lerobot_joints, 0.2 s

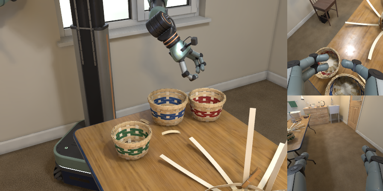R joints -17 29 107 67 -32 46, 515 -253 296, 78 45 -43, 50 -87 -1, 126, tips 0 -75 146, 12 74 147, -12 74 147. L joints 5 43 65 3 -72 159, 397 716 208, -4 64 -77, 96 -19 -21, 26, tips 0 22 129, 12 -21 130, -12 -21 130. Torso joints 900. Camera 1407 856 652, -84 -30 -46, -32 95 -3
{"right_j1.pos": -16.9, "right_j2.pos": 28.8, "right_j3.pos": 107.5, "right_j4.pos": 67.1, "right_j5.pos": -32.0, "right_j6.pos": 45.7, "right_grip.pos": 100, "right_thumb_x.pos": 0.0, "right_thumb_y.pos": -74.9, "right_thumb_z.pos": 145.6, "right_index_x.pos": 11.5, "right_index_y.pos": 73.6, "right_index_z.pos": 146.7, "right_middle_x.pos": -11.5, "right_middle_y.pos": 73.6, "right_middle_z.pos": 146.7, "left_j1.pos": 5.2, "left_j2.pos": 43.2, "left_j3.pos": 65.4, "left_j4.pos": 3.2, "left_j5.pos": -71.6, "left_j6.pos": 159.2, "left_grip.pos": 21, "left_thumb_x.pos": 0.0, "left_thumb_y.pos": 22.2, "left_thumb_z.pos": 129.1, "left_index_x.pos": 11.5, "left_index_y.pos": -21.1, "left_index_z.pos": 130.3, "left_middle_x.pos": -11.5, "left_middle_y.pos": -21.1, "left_middle_z.pos": 130.3, "t1.pos": 899.6}

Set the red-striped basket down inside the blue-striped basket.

{"right_j1.pos": -16.9, "right_j2.pos": 29.4, "right_j3.pos": 108.1, "right_j4.pos": 66.5, "right_j5.pos": -32.1, "right_j6.pos": 47.0, "right_grip.pos": 100, "right_thumb_x.pos": 0.0, "right_thumb_y.pos": -74.9, "right_thumb_z.pos": 145.6, "right_index_x.pos": 11.5, "right_index_y.pos": 73.6, "right_index_z.pos": 146.8, "right_middle_x.pos": -11.5, "right_middle_y.pos": 73.6, "right_middle_z.pos": 146.8, "left_j1.pos": 5.0, "left_j2.pos": 43.5, "left_j3.pos": 66.2, "left_j4.pos": 3.5, "left_j5.pos": -72.3, "left_j6.pos": 159.2, "left_grip.pos": 21, "left_thumb_x.pos": 0.0, "left_thumb_y.pos": 21.6, "left_thumb_z.pos": 129.4, "left_index_x.pos": 11.5, "left_index_y.pos": -21.3, "left_index_z.pos": 130.9, "left_middle_x.pos": -11.5, "left_middle_y.pos": -21.3, "left_middle_z.pos": 130.9, "t1.pos": 875.4}
